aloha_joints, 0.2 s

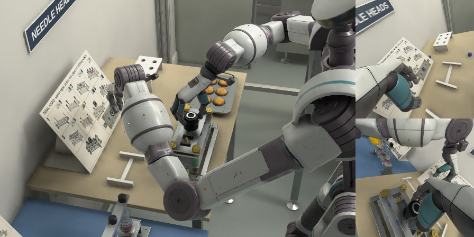R joints 55 55 -58 135 46 -71 37, 505 -104 173, 1 1 -100, 82 57 1, 46, tips 21 24 153, 34 90 155, 9 91 154. L joints 59 17 -43 94 39 -82 13, 748 -43 193, 0 0 -100, -82 58 0, 38, tips 21 -29 153, 34 -87 154, 9 -87 154. Torso joints 554. Base. Camera 93 1259 1349, 25 -73 -64, -95 -30 -3
[1.034, 0.299, -0.753, 1.646, 0.682, -1.427, 0.223, 0.32, 0.021, -0.029, 0.153, 0.034, -0.087, 0.154, 0.009, -0.087, 0.154, 0.963, 0.963, -1.012, 2.351, 0.801, -1.236, 0.645, 0.39, 0.021, 0.024, 0.153, 0.034, 0.090, 0.155, 0.009, 0.091, 0.154, 0.554, 0.000, 0.000, 0.000]

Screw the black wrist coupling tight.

[1.034, 0.298, -0.754, 1.647, 0.681, -1.428, 0.224, 0.32, 0.021, -0.029, 0.153, 0.033, -0.088, 0.154, 0.009, -0.087, 0.154, 0.931, 0.889, -1.003, 2.401, 0.599, -1.473, 0.966, 0.26, 0.023, 0.040, 0.150, 0.033, 0.081, 0.153, 0.009, 0.082, 0.152, 0.554, 0.000, 0.000, 0.000]
